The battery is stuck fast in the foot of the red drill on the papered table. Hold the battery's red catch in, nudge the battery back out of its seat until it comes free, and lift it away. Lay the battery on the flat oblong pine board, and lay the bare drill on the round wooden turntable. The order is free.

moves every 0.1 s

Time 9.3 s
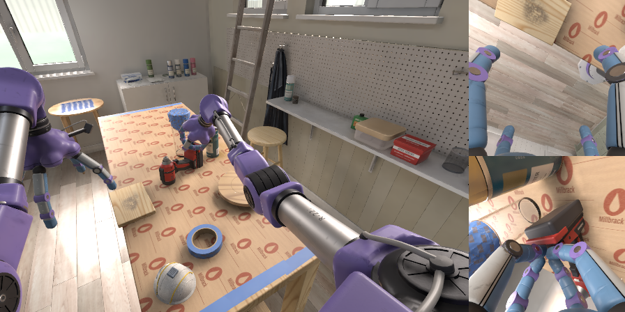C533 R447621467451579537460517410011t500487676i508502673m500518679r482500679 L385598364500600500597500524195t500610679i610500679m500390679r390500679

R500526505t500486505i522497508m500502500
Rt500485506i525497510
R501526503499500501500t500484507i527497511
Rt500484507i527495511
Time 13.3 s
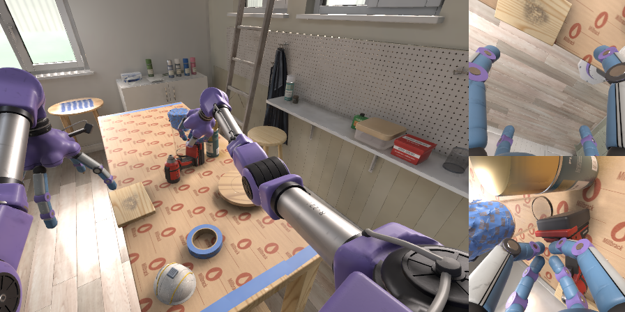C533 R448616470452579538489538408017t500482679i518500679m500518679r481500679 L385598364500600500597500524195t500610679i610500679m500390679r390500679

R500507500
R499505500
R500507500
R501507500
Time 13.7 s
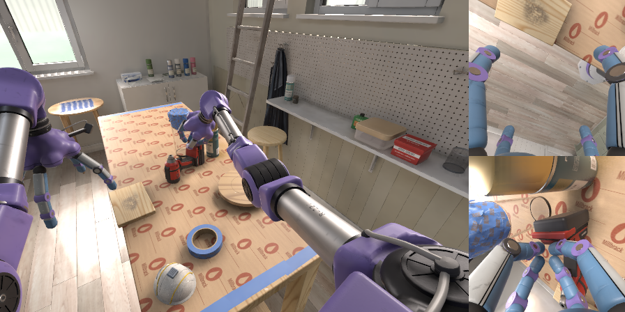C533 R448619470452579539489538408017t500482679i517501678m500518679r481500679 L385598364500600500597500524195t500610679i610500679m500390679r390500679

R502508501i503499501
R502508502
R502508501i505499502
Ri507499503
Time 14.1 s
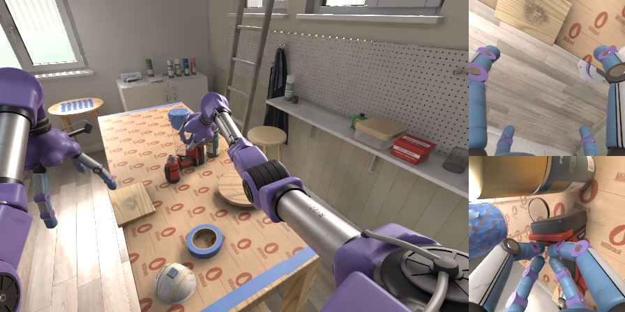C533 R449620470453579539489539408017t500482679i513501676m500518679r481500679 L385598364500600500597500524195t500610679i610500679m500390679r390500679

Ri509499504
Ri511499505
Ri512499506
R501508502499500501500i513499506
R503511503498502502500i514499506
R504514504497504503500i515499506
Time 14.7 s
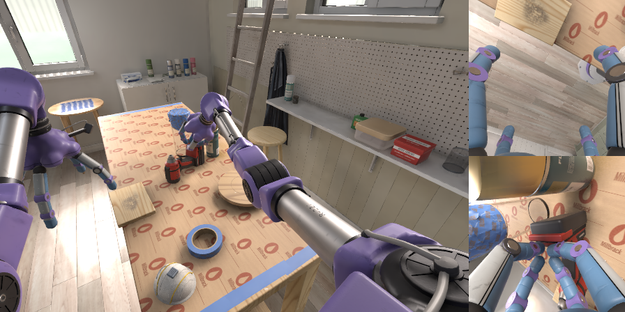C533 R449620471453579539488538408017t500482679i513500676m500518679r481500679 L385598364500600500597500524195t500610679i610500679m500390679r390500679

R505517504497505503500t500498500i519499507m500502500r498500500
R504518504496506504500i521498508
R503519505494507505500t500496501i524499508
R503519505494506504500t500495502i526499509
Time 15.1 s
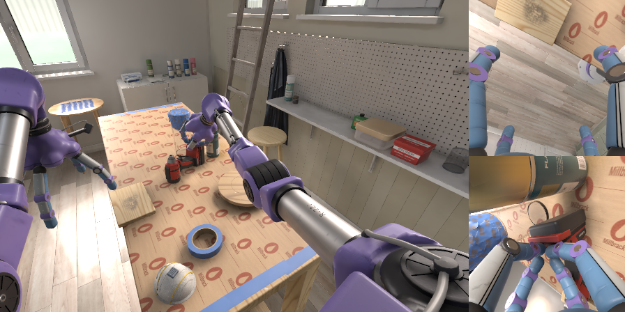C533 R449620472452578540477533408017t500483677i510500675m500520678r480500679 L385598364500600500597500524195t500610679i610500679m500390679r390500679

Rt500494503i528499510
Rt500493503i530499511
R503520502t500492504i532499511
Rt500489504i536500511m500502500r498500500
R503521503497502502500t500488505i538500512
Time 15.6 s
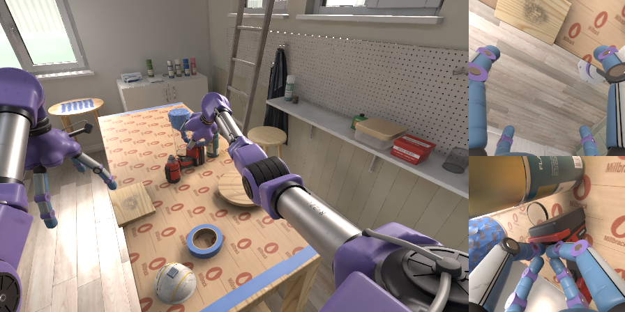C533 R449620472453579540474531408018t500483677i511499675m500520678r479500679 L385598364500600500597500524195t500610679i610500679m500390679r390500679

R503522504495506504500t500487505i541500512m500503500r497500500
R503524504495507505500t500487505i543501512
R503527503495505504500t500486505i545502511
R503528503t500486505i546503511
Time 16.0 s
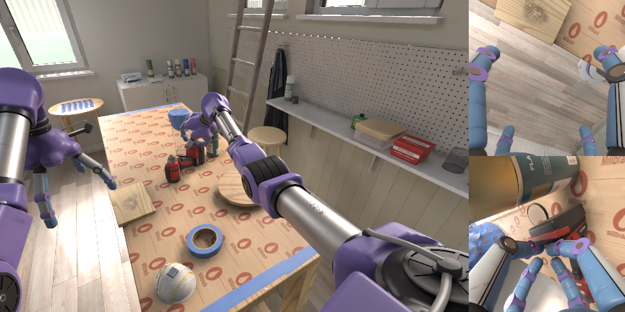C533 R449619473453578540465526410024t500480677i514497675m500523678r477500679 L385598364500600500597500524195t500610679i610500679m500390679r390500679

Rt500486505i548504512
Rt500485505i549505512
Rt500485506i551506512
R505529503498500502500t500485506i552506512
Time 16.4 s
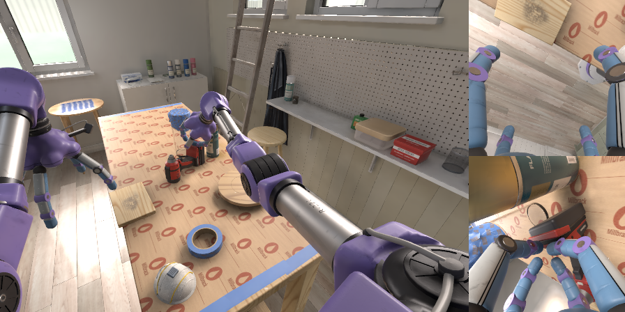C533 R449619473453579540465525410026t500478677i516497675m500523679r476500679 L385598364500600500597500524195t500610679i610500679m500390679r390500679

R505529502497501502500t500486506i547507512
R504530501497502502500t500497501i515504506m500496498r504500498
R504531500496503503500t500502499i503504501m500492496r509500496
R503532499496503503500t500504498i499504499m500490495r510500495
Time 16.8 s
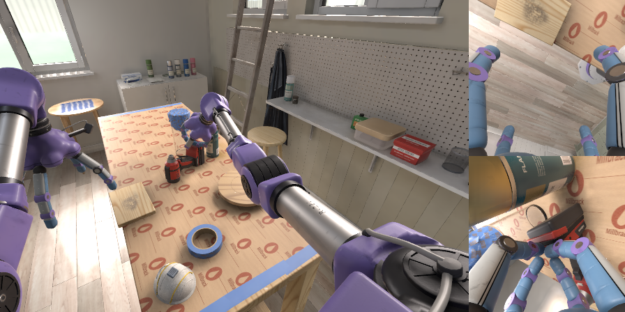C533 R449620473454579540461523411015t500483674i509496670m500518676r482500676 L385598364500600500597500524195t500610679i610500679m500390679r390500679

Rt500502500i502504502m500491496r509500496
R499523501t500498502m500495498r505500498
R500523500497500502500i508500505m500497499r502500499 L499501502
Rt500496503i509499506m500499500r498500501
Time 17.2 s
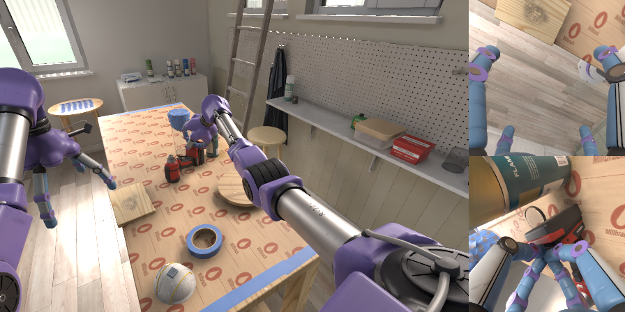C533 R449621473453578541459522411010t500486673i506501669m500515675r488500674 L385598364500600500597500524195t500610679i610500679m500390679r390500679

R499523500t500495504i511499507m500501501r496500502
Rt500494504i512499508m500502501r495500502
Rr496500502
R498523499t500493505i513499508m500502501r497500502
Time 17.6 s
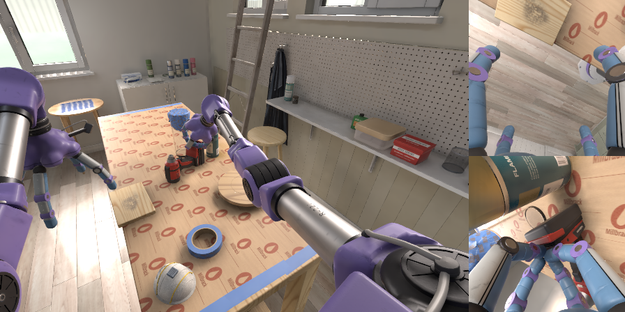C533 R449621473453578541459522411012t500485673i506501669m500517676r483500676 L385598364500600500597500524195t500610679i610500679m500390679r390500679

R497523499497500501500t500491505i517499508m500505501r494500502
R496524499t500488505i520499509m500509502r491500502
R496527499t500487506i521499510m500509502r491500502 L499501501
R497527499497499501500t500486507i524498511
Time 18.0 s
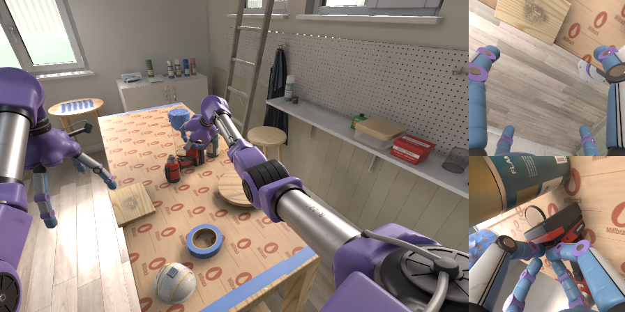C533 R449621473453578542458522412023t500483673i509502670m500526678r474500678 L385597364500600500597500524195t500610679i610500679m500390679r390500679

Rt500484508i527497511 L499502502
Rt500482508i531498512
Rt500481509i534498513
Rt500478509i539499513m500502500r498500500
